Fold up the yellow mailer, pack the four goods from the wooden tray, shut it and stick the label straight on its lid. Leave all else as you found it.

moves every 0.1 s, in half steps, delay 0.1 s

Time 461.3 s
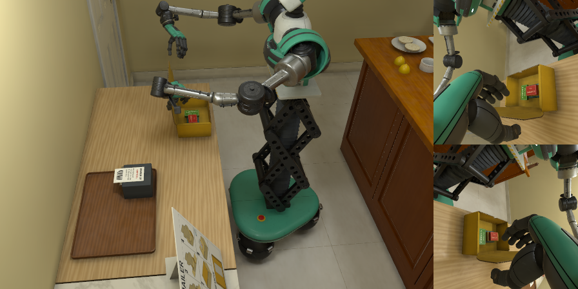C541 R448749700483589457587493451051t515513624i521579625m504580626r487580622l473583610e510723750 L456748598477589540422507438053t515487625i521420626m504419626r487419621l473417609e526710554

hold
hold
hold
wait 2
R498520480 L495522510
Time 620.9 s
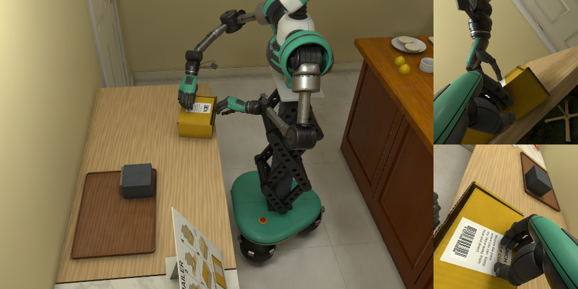C541 R468787650500600500476500403031t514524624i521571625m504570625r488570622l473573609e514728745 L503797652436574519571567478009t515465624i521441626m504442625r487441621l473438610e577758557

R499508532t500498501
R518510526i500499500
R533510515t501500500
R542512505m500498501e511496517
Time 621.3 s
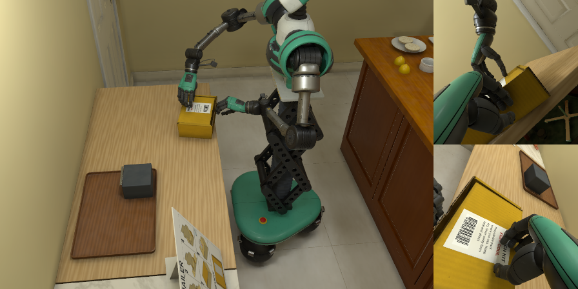C541 R468787655499600499476499403035t514522625i521571625m504574626r488570622l473573609e516727749 L503797652436574519571567478009t515465624i521441626m504442625r487441621l473438610e577758557

R544512500m500498501
R546512498t502500500m500498501
R548512498
R548512498
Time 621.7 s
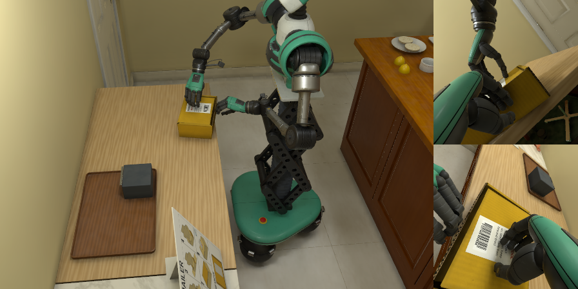C541 R477787655499600499476499403031t514524624i521570625m503569625r488570622l473573609e519727752 L503797652436574519571567478009t515465624i521441626m504442625r487441621l473438610e577758557

R548512500m501501501
R548512500
R544512498m501502501
R530512498t502499500
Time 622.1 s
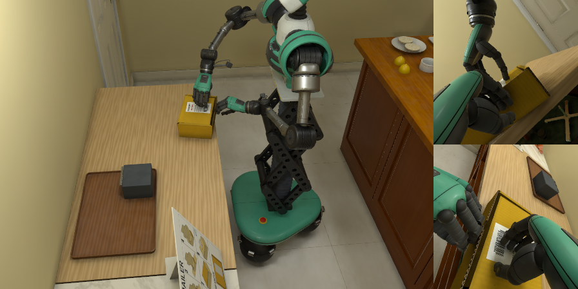C541 R486787654499600499476499403030t514524624i521570625m504568625r488570622l473573609e521727755 L503797652436574519571567478009t515465624i521441626m504442625r487441621l473438610e577758557

hold
Rm500503501
hold
R506508502
R504490502m500504501
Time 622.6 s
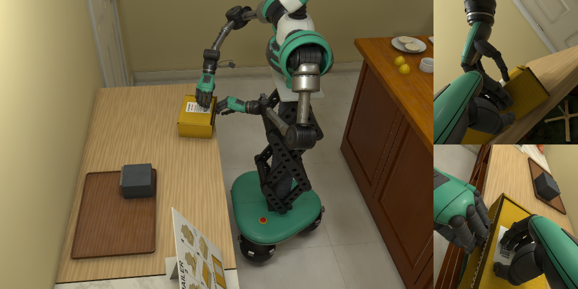C541 R488787654499600499476499403030t515524624i521570625m504569625r488570622l473573609e522728755 L503797652436574519571567478009t515465624i521441626m504442625r487441621l473438610e577758557

R500470504t500497500i500502500m500506501r500502500l500502500
R487454517500504500500t499498500m500503500
R475452536500510500500t499497500i500503500r500503500l499503500
R461452559500518498500t499495500i500505500m500502499r500505500l499505500
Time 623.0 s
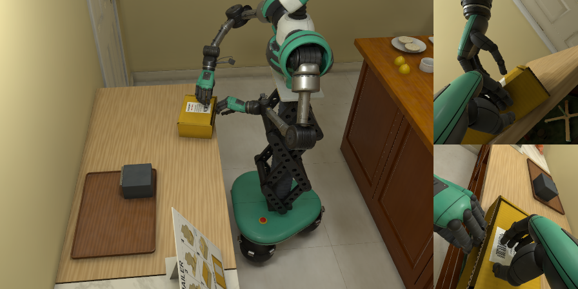C541 R487782655500600500475500403036t516522624i521571625m504574626r488572622l473574609e522726757 L503797652436574519571567478009t515465624i521441626m504442625r487441621l473438610e577758557

R454452572500522498500t499497500i500503500m500501499r500503500l500503500
R449452578500524500500t500493500i500507500m500506500r500507500l500507500
R452456572500522500500e525462534
R468472546500514500500
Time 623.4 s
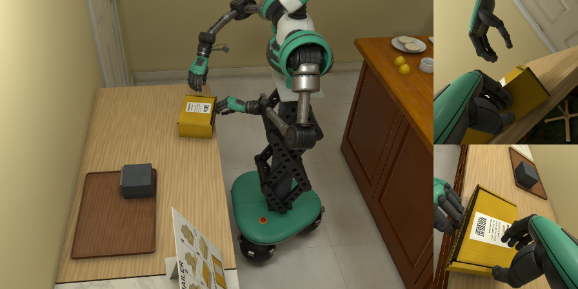C541 R478772669500600500461500408043t515518624i521576625m504576625r488577622l473579610e528719765 L503797652436574519571567478009t515465624i521441626m504442625r487441621l473438610e577758557

hold
hold
R500500500
hold
